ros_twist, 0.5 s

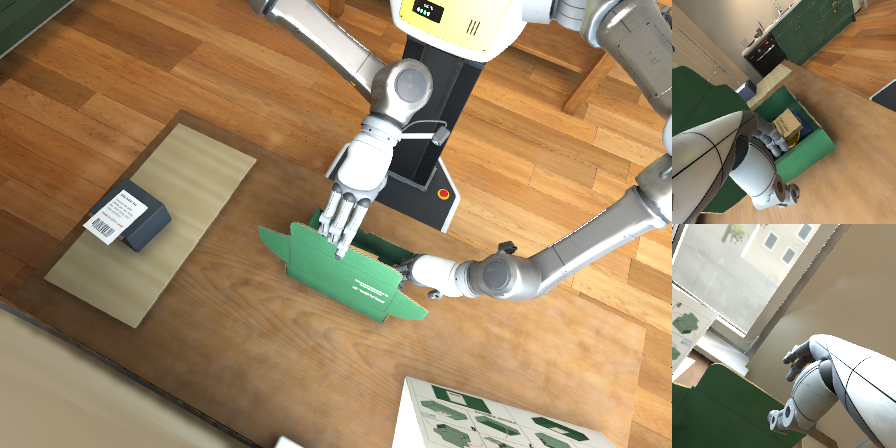R 680 38 336, 37 0 -93, 93 1 37, 66, tips 13 16 134, 25 112 135, 6 84 136, -11 84 131. L 614 197 106, 5 0 -100, -1 100 0, 51, tips 13 -18 134, 24 -85 135, 6 -86 135, -11 -88 131. Base. Camera 1013 119 989, -44 -14 -88, -45 89 9

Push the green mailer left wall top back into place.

right_twist: {linear: {x: 0.019, y: 0.002, z: -0.050}, angular: {x: 0.00, y: 0.00, z: 0.00}}
right_gripper: {position: 0.055}
right_thumb: {thumb_x: 0.002, thumb_y: 0.012, thumb_z: 0.000}
right_index: {index_x: 0.000, index_y: 0.000, index_z: 0.000}
right_middle: {middle_x: 0.000, middle_y: -0.013, middle_z: 0.000}
right_ring: {ring_x: 0.000, ring_y: -0.013, ring_z: 0.000}
left_twist: {linear: {x: 0.000, y: 0.001, z: -0.036}, angular: {x: 0.01, y: 0.00, z: 0.00}}
left_gripper: {position: 0.056}
left_thumb: {thumb_x: -0.001, thumb_y: 0.029, thumb_z: 0.005}
left_index: {index_x: 0.002, index_y: -0.020, index_z: 0.003}
left_middle: {middle_x: 0.000, middle_y: -0.005, middle_z: 0.003}
left_ring: {ring_x: 0.000, ring_y: 0.000, ring_z: 0.000}
cmd_vel: {linear: {x: 0.000, y: 0.000}, angular: {z: 0.000}}
